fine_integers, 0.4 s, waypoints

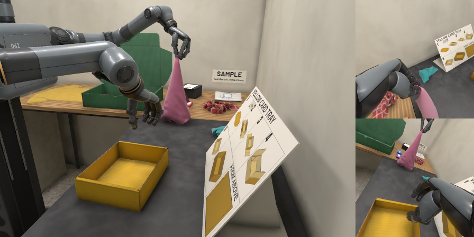R 581 -143 170, -13 10 -99, 45 89 3, 37, tips 16 20 124, 26 74 125, 6 74 124, -15 74 121. L 632 290 326, -4 -36 -93, -100 9 1, 0, tips 15 -36 124, 24 -50 125, 6 -50 124, -13 -48 121. Base. Camera 803 -809 444, -15 92 -35, 99 16 1
58108,-14301,16958,-6810,-29140,-986,3679,1643,2032,12364,2595,7358,12476,560,7362,12443,-1499,7386,12085,63245,28997,32559,19188,-20995,3512,0,1510,-3633,12450,2376,-5039,12488,560,-5003,12446,-1265,-4802,12128,0,0,0

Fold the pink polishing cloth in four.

58127,-15017,16249,-5183,-30704,-224,3711,1588,2029,12362,2587,7365,12474,560,7356,12447,-1516,7373,12085,63478,24438,27792,18613,-22121,2903,11,1854,-5342,11885,2290,-4102,12134,560,-4705,12317,-1309,-4791,12130,3,0,1
